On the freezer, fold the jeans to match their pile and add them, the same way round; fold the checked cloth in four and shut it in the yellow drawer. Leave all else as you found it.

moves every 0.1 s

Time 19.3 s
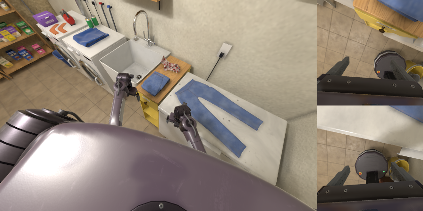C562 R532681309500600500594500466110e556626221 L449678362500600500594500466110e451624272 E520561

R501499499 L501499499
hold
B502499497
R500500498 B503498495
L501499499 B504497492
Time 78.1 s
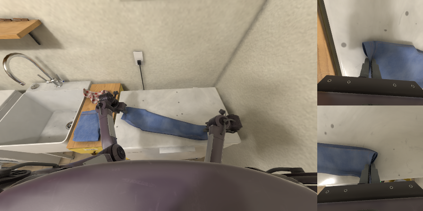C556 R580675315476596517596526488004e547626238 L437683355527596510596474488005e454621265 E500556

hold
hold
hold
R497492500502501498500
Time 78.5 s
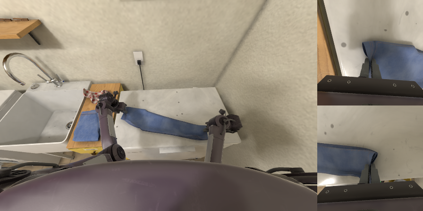C556 R580675315476596517596526488004e547626238 L437683355527596510596474488005e454621265 E500556

R494485500504501497500
R489480500506501495500
R485476501507501494500
R482476502507502493500
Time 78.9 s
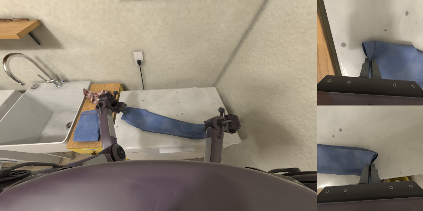C556 R575667316484596525597519488004e546626231 L437683355527596510596474488005e454621265 E500556

R482478502506502492500
R480480503505501491500
R478482503505500491500
R476484503505500492500e552497491
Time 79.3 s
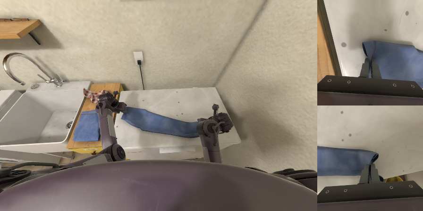C556 R567658318498594533599507487004e558625222 L437683355527596510596474488005e454621265 E500556

R474486504504500492500e569493503
R472490504503500493500e578486521
R470493504502499494500e573480542
R470496504500499494500e557477556
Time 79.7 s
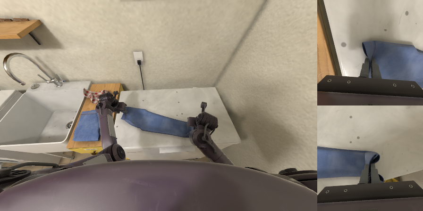C556 R554654320509592537599496487004e591619231 L437683355527596510596474488005e453621266 E500556

R471497504499500494500e535478558
R471499504498500495500 L499500499
R470501503497500495500
R471504503497500494500
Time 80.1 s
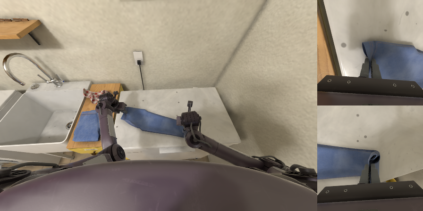C556 R542655321517592534598486487004e601611253 L437683355527596510596474488005e453621265 E500556

R472508504498500494500
R473512504497500495500
R475515504496500496500
R477518503495501496500
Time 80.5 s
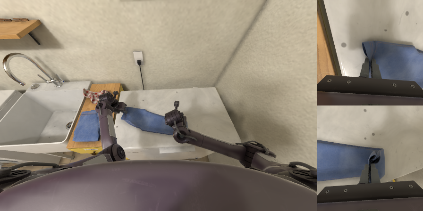C556 R531660323525592530597477488004e592613265 L437683355527596510596474488005e454621265 E500556

R479520502496501496500
R481521501496501496500
R482522502495501497500
R484523502495501497500
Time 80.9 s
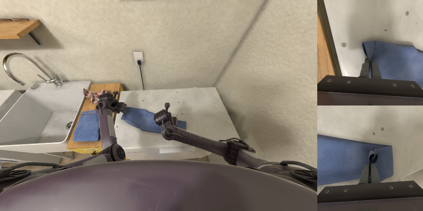C556 R522670324532592522595471488004e579617268 L437683355527596510596474488005e454621265 E500556

R486524501495501497500
R490519501497501497500
R495513500498501498500
R499506499
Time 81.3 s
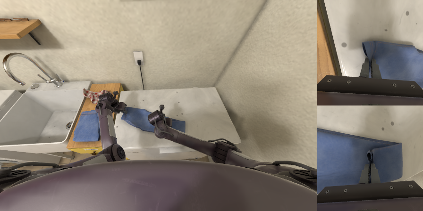C556 R518679325536592517593466488004e570619268 L437683355527596510596474488005e454621265 E500556

R500502498
hold
hold
hold
hold
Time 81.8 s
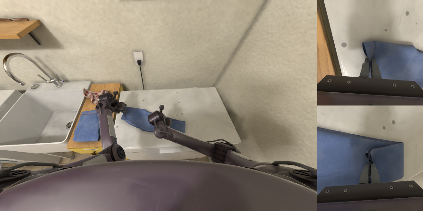C556 R517680325536592516593466488004e569620268 L437683355527596510596474488005e454621265 E500556

Re502503494
Re503504490
Re502504490
hold
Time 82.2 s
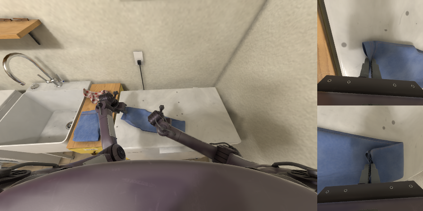C556 R518679325536592516593466488004e570621265 L437683355527596510596474488005e454621265 E500556

Re499503492
R500499500
Re496503493
hold
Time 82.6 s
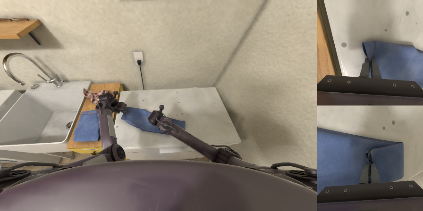C556 R518679325536592516593466488004e570622262 L437683355527596510596474488005e454621265 E500556

Re494503495
hold
Re491502497
Re489502498
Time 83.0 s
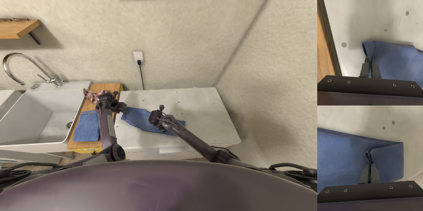C556 R517679325536592517593466488004e568623260 L437683355527596510596474488005e454621265 E500556

Re489501499
Re488501501
Re487501502
Re487500503
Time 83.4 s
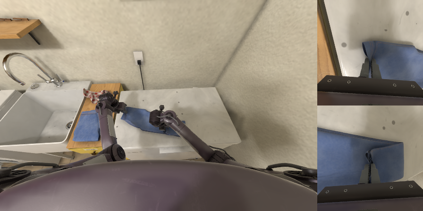C556 R517679325536592517593466488004e563624259 L437683355527596510596474488005e454621265 E500556

R501499499500500500540e486499503
Re489500502
R500498499500499501500
R500497499500499503500
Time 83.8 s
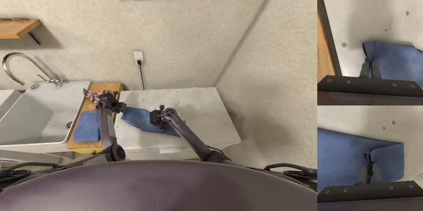C556 R517679325534592517594467488020e560624259 L437683355527596510596474488005e454621265 E500556

R500497499501500504500
R497498499502500505500
R493499500502500507500
R489498501503500509500
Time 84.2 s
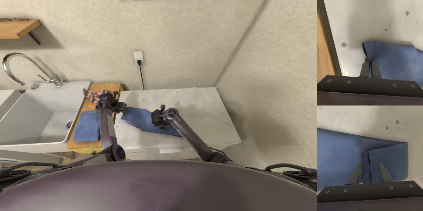C556 R515678325526595519596476487044e561624258 L437683355527596510596474488005e454621265 E500556

R486496501504500509500
R487490500504499508500
R491483500505499507500
R498479500505499506500
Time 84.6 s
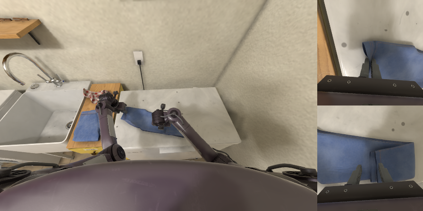C556 R510673326514595526599489487044e564624256 L437683355527596510596474488005e454621265 E500556

R505478500505499505500
R517481500505500505500
R529485500505500506500
R537490500504500507500
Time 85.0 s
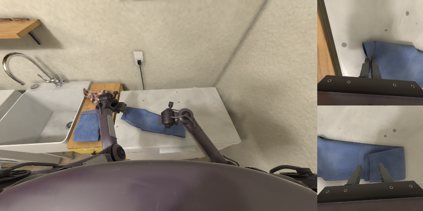C556 R519665326506594533599498487044e571625249 L437683355527596510596474488005e454621265 E500556

R541496499502500508500e521498479
R542499498500500508500e517497480
R542500498500500508500e514496480
R541500499500500507500e514496484
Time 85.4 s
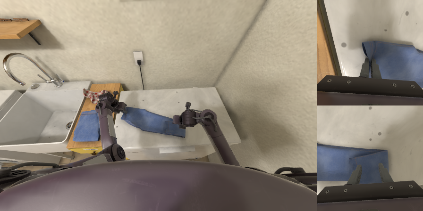C556 R537665326494594534599511488044e579624239 L437683355527596510596474488005e454621265 E500556

R541500498500500507500e515496488
R541500498499500507500e520493491
R542500498499500507500e534485495
R541500497499499508500e547477498
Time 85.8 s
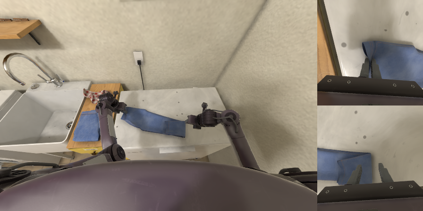C556 R556665326483593533597522488044e590620234 L437683355527596510596474488005e454621265 E500556

R541502496497499508500e551471499
R540503496496499509500e547466501
R539503496497499509500e543463501
R533504496497499508500e534468501
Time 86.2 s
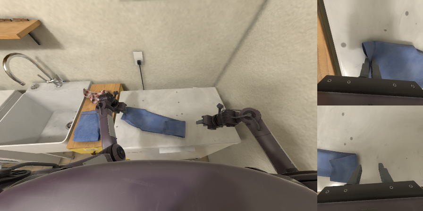C556 R573667324471592528594533488044e610605233 L437683355527596510596474488005e453621265 E500556

R524503497498499506500e519480503
R513501497499499504500
R504500498
hold
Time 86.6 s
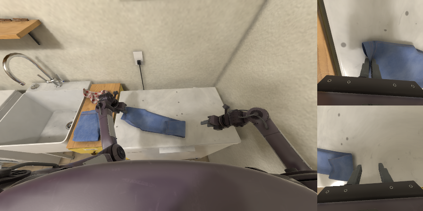C556 R578668324466590526592538488044e615600233 L437683355527596510596474488005e453621265 E500556

hold
hold
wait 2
R498499499
hold
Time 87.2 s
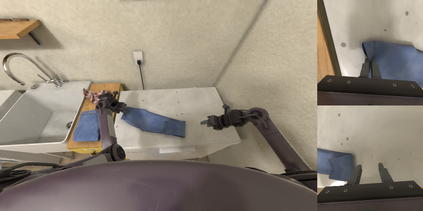C556 R578668324466590526592538488044e615600233 L437683355527596510596474488005e453621265 E500556

hold
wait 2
Le494499503
Le490499504
Le489499505
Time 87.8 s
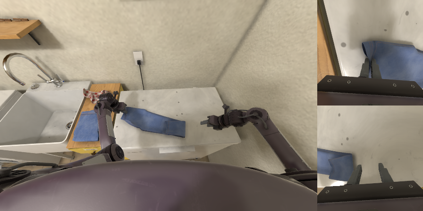C556 R578668324466590526592538488044e615600233 L437683355527596510596475488005e451621266 E500556

Le489498505
Le488498506
Le486498506
Le484497506
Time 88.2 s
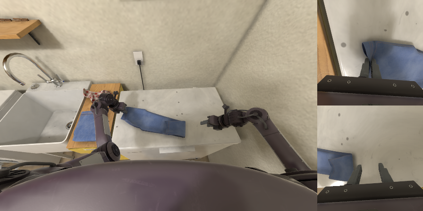C556 R578668324466590526592538488044e615600233 L437683355527596510596475488005e447621267 E500556

Le483497507
Le482497507
Le480496506
Le479495506
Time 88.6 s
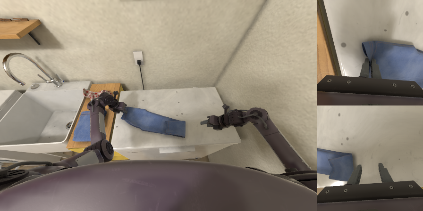C556 R578668324466590526592538488044e615600233 L437683355527596511596475488005e439619270 E500556

Le478494505
Le477493505
Le476493505
Le476492505
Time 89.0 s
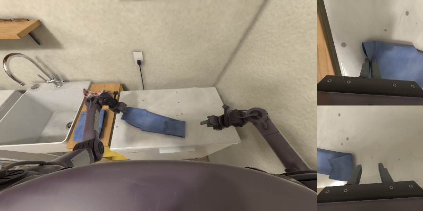C556 R578668324466590526592538488044e615600233 L437683355527596510596474488005e430617271 E500556

Le476491504
Le477490504
Le478489505
Le479488505
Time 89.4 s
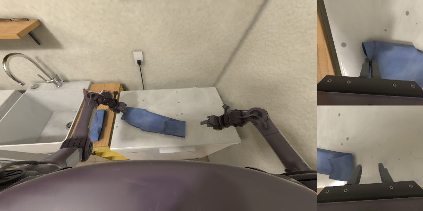C556 R578668324466590526592538488044e616600233 L437683355527596510596474488005e419613272 E500556

Le480487505
Le482486506
Le483486506
Le483485507
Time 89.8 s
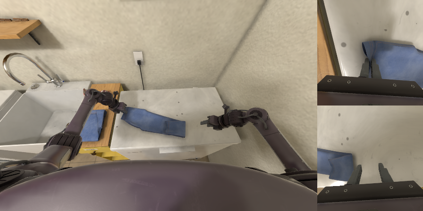C556 R578668324466590526592538488044e616600233 L437683355527596510596474488005e411608274 E500556

Le484484508
Le486484508
L500497499e488485507
L501490499502500501500e490490502
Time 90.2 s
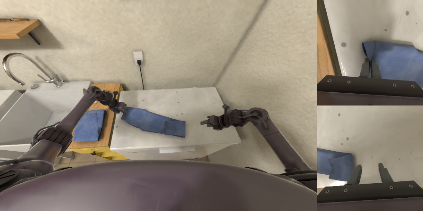C556 R578668324466590526592538488044e616600233 L437682355527596510596474488005e404601276 E500556

L503482498503499501500
L508474497504499501500
L512469496504499501500
L515467496504499501500
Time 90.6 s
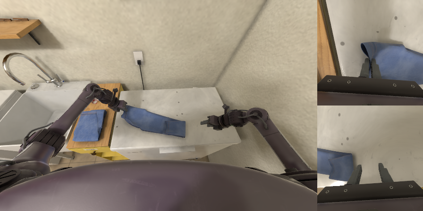C556 R578668324466590526592538488044e616600233 L441672354525596516597477488005e400600273 E500556

L516468496505499501500e493493499
L519470496505499500500e490487502
L521472496504499500500e491486506
L523474495504499500500e495489508
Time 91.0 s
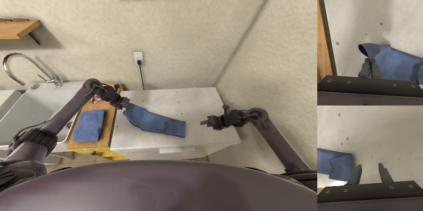C556 R578668324466590526592538488044e616600233 L449659353523595523597479488005e395595273 E500556

L526476495504499500500e498490509
L528478495504500500500e501491511
L529480494503500500500e503490514
L530482494502500500500e505488517
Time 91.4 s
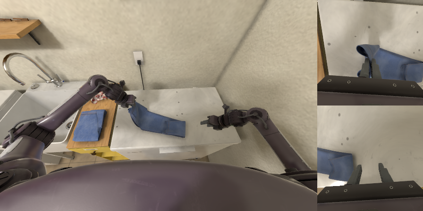C556 R578668324466590526592538488044e616600233 L461650351522593528597480488005e395591277 E500556

L531484494502500500500e507486520
L532487494503499500500e511490520
L533490494e514492520
L534493494501500500500e517490522
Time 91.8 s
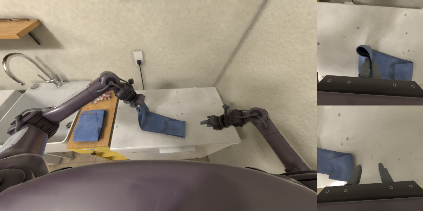C556 R578668324466590526592538488044e615600233 L475644348522592532597481488005e399586286 E500556

L534495493501501501500e520489523
L534497493e523490523
L534497494500500501500e525491523
L533498494e528494520
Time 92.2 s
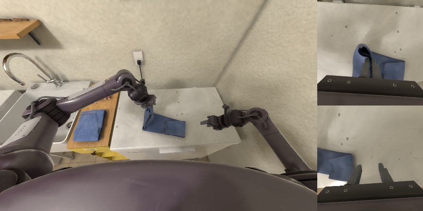C556 R578668324466590526592538488044e615600233 L491643346520593532598483487005e408581296 E500556

L533500493499500501500e530493519
L533503493e532491518
L533505494498501501500
L532508494497501501500
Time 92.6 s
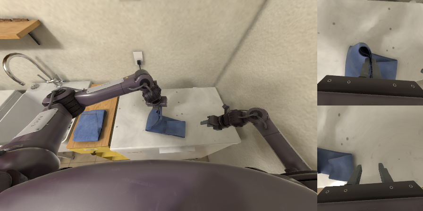C556 R578668324466590526592538488044e615600233 L506645344519594530598485487005e422579303 E500556

L532511493
L531513493498500501500
L530514493497500501500
L529516494497501501500
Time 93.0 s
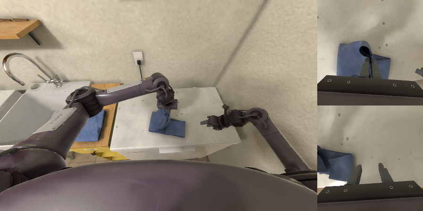C556 R578668323466590526592538488044e615600233 L520651341517595526598486488005e437582305 E500556

L527519494497501501500
L525521494497501501500
L525522494497500501500
L524523495497500501500
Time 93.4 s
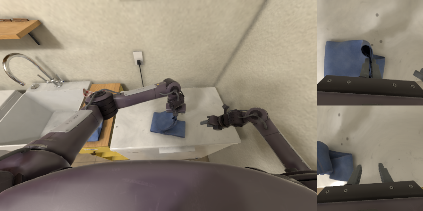C556 R578668323466590526592538488044e615600233 L532660339515597520598488488005e451584304 E500556

L522524495497501501500
L520526495497501502500
L517526495497500502500
L512520496497500501500
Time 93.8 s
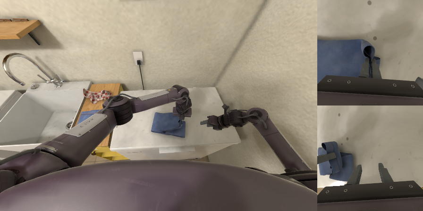C556 R578668323466590526592538488044e615600233 L541672338512598515599490487005e465586300 E500556

L506514497498500501500
L501506498
L499501499500500500500
hold
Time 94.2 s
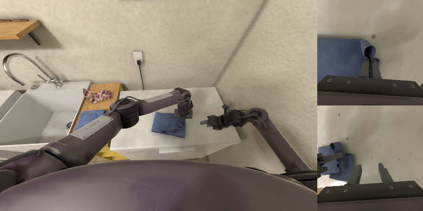C556 R577668324466590526592538488044e615600233 L543676338510599513599491488005e470587298 E500556

hold
hold
hold
hold
L498498498
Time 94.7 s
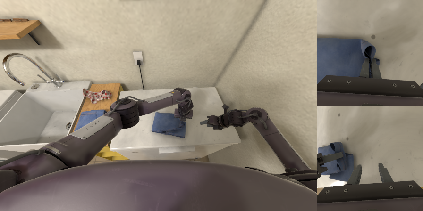C556 R578668324466590526592538488044e615600233 L543676338510599513599491488005e470587298 E500556

hold
hold
L499500499500500500531
L500502499500500499500
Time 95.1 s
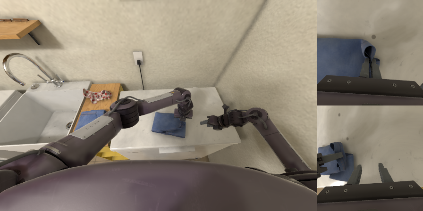C556 R578668324466590526592538488044e615600233 L543676338510599513599491488005e470587298 E500556

L500504499500500498500
L500503499499500498500
L500501498499500497500
L504499498500500495500
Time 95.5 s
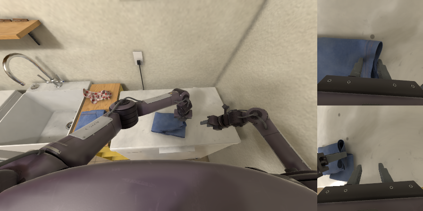C556 R578668324466590526592538488044e615600233 L544678338514598512598487488036e469588298 E500556

L507498498500500494500
L509496498499500493500
L511493497499500493500
L509488497500500494500
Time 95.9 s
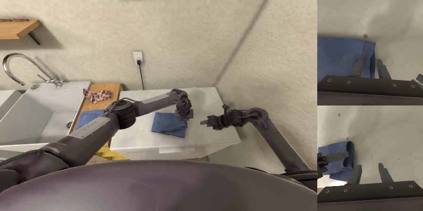C556 R578668324466590526592538488044e615600233 L549676337524596511597477488036e466589298 E500556

L506482498502500495500
L498478499503499498500
L488477500504499501500
L475476502506499502500e474494509
